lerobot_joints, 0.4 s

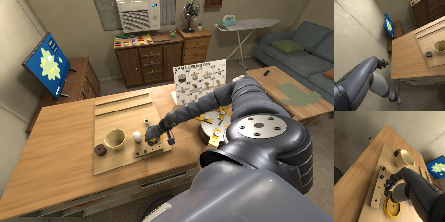R joints 53 61 -99 107 55 -21 3, 409 -201 78, 0 0 -100, 55 83 0, 6, tips 15 37 124, 24 56 126, 6 59 125, -10 41 57, -22 41 52. L joints 63 94 -34 138 87 -83 46, 379 332 483, 0 0 -100, -100 0 0, 96, tips 15 12 123, 21 -106 124, 4 -106 125, -13 -107 122, -28 -104 102. Torso joints 913. Base. Head -40 50. Camera 110 -48 761, 49 -41 -77, -64 -77 0
{"right_j1.pos": 53.4, "right_j2.pos": 61.0, "right_j3.pos": -99.3, "right_j4.pos": 107.1, "right_j5.pos": 54.6, "right_j6.pos": -20.8, "right_j7.pos": 2.7, "right_grip.pos": 6, "right_thumb_x.pos": 14.8, "right_thumb_y.pos": 37.0, "right_thumb_z.pos": 124.2, "right_index_x.pos": 24.3, "right_index_y.pos": 56.0, "right_index_z.pos": 125.6, "right_middle_x.pos": 5.8, "right_middle_y.pos": 59.3, "right_middle_z.pos": 125.1, "right_ring_x.pos": -9.9, "right_ring_y.pos": 40.8, "right_ring_z.pos": 57.3, "right_little_x.pos": -21.6, "right_little_y.pos": 40.7, "right_little_z.pos": 52.0, "left_j1.pos": 63.1, "left_j2.pos": 93.6, "left_j3.pos": -33.5, "left_j4.pos": 137.9, "left_j5.pos": 86.7, "left_j6.pos": -82.7, "left_j7.pos": 46.3, "left_grip.pos": 100, "left_thumb_x.pos": 15.0, "left_thumb_y.pos": 12.0, "left_thumb_z.pos": 123.1, "left_index_x.pos": 21.1, "left_index_y.pos": -105.7, "left_index_z.pos": 124.2, "left_middle_x.pos": 4.0, "left_middle_y.pos": -106.2, "left_middle_z.pos": 125.3, "left_ring_x.pos": -12.5, "left_ring_y.pos": -106.9, "left_ring_z.pos": 121.5, "left_little_x.pos": -28.1, "left_little_y.pos": -104.4, "left_little_z.pos": 102.2, "t1.pos": 913.0, "forward.pos": 0.0, "left.pos": 0.0, "turn_left.pos": 0.0, "pan.pos": -39.8, "tilt.pos": 50.4}

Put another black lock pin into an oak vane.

{"right_j1.pos": 57.6, "right_j2.pos": 76.1, "right_j3.pos": -97.8, "right_j4.pos": 110.7, "right_j5.pos": 65.2, "right_j6.pos": -19.9, "right_j7.pos": 1.0, "right_grip.pos": 0, "right_thumb_x.pos": 16.9, "right_thumb_y.pos": 55.0, "right_thumb_z.pos": 117.2, "right_index_x.pos": 21.4, "right_index_y.pos": 46.0, "right_index_z.pos": 121.6, "right_middle_x.pos": 5.8, "right_middle_y.pos": 50.3, "right_middle_z.pos": 121.1, "right_ring_x.pos": -9.9, "right_ring_y.pos": 42.1, "right_ring_z.pos": 56.0, "right_little_x.pos": -21.6, "right_little_y.pos": 41.7, "right_little_z.pos": 51.0, "left_j1.pos": 63.1, "left_j2.pos": 93.8, "left_j3.pos": -33.6, "left_j4.pos": 137.9, "left_j5.pos": 86.8, "left_j6.pos": -82.5, "left_j7.pos": 46.2, "left_grip.pos": 100, "left_thumb_x.pos": 15.0, "left_thumb_y.pos": 12.0, "left_thumb_z.pos": 123.1, "left_index_x.pos": 21.1, "left_index_y.pos": -105.6, "left_index_z.pos": 124.2, "left_middle_x.pos": 4.0, "left_middle_y.pos": -106.2, "left_middle_z.pos": 125.3, "left_ring_x.pos": -12.6, "left_ring_y.pos": -106.9, "left_ring_z.pos": 121.5, "left_little_x.pos": -28.2, "left_little_y.pos": -104.4, "left_little_z.pos": 102.2, "t1.pos": 913.0, "forward.pos": 0.0, "left.pos": 0.0, "turn_left.pos": 0.0, "pan.pos": -39.8, "tilt.pos": 50.4}
